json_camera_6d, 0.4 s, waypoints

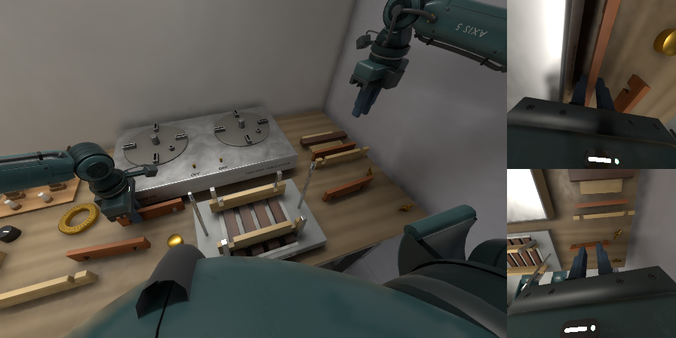R 279 -152 510, 0 67 74, 90 -33 30, 18. L -317 126 537, 0 67 74, 33 70 -63, 18. Base. Head -18 48. Camera 1314, 0 -67 -74
{"right": {"position": [0.279, -0.152, 0.510], "rotation": [-0.443, -0.666, 0.600, 0.897, -0.329, 0.296], "gripper": 0.018}, "left": {"position": [-0.317, 0.126, 0.537], "rotation": [0.943, -0.244, 0.225, 0.332, 0.700, -0.632], "gripper": 0.018}, "base": [0.000, 0.000, 0.000], "head": [-0.314, 0.836]}

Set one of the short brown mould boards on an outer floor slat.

{"right": {"position": [0.279, -0.152, 0.510], "rotation": [-0.443, -0.666, 0.600, 0.897, -0.329, 0.296], "gripper": 0.018}, "left": {"position": [-0.317, 0.123, 0.535], "rotation": [0.943, -0.246, 0.226, 0.334, 0.701, -0.630], "gripper": 0.000}, "base": [0.000, 0.000, 0.000], "head": [-0.314, 0.837]}
